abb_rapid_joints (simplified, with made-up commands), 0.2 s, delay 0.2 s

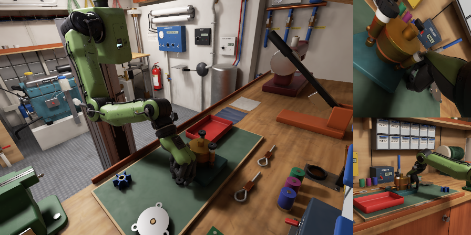R joints 23 21 83 -73 7, 594 -370 928, -6 -24 -97, 97 -25 0, 17, tips 14 25 124, 15 69 125, 7 45 63, -10 43 56. Torso joints 802. Camera 772 -700 1347, -41 77 -48, 90 44 -6
MoveAbsJ [23.2,20.5,83.3,-72.6,7.2], v10, fine, tool0;
g_MoveTo 17.1;
Set_thumb [14.4,24.8,124.1];
Set_index [15.3,69.4,125.2];
Set_middle [6.7,44.6,63.1];
Set_ring [-10.0,43.3,56.1];
Set_torso [802.1];

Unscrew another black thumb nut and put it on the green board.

MoveAbsJ [27.0,21.0,88.9,-81.9,7.5], v200, fine, tool0;
g_MoveTo 17.3;
Set_thumb [14.5,24.6,124.1];
Set_index [15.3,69.4,125.3];
Set_middle [6.7,43.2,70.9];
Set_ring [-10.0,40.0,63.6];
